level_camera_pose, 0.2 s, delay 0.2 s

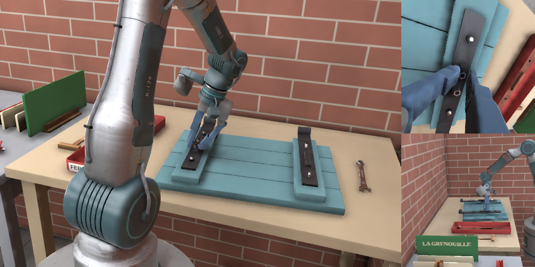R -2 450 949, -31 95 6, -93 -32 19, 18. Base. Camera 518, 2 41 91, 100 -4 0
R500612487469595506407468519018 B500500500

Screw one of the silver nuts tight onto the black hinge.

R500614487469595506407469519018
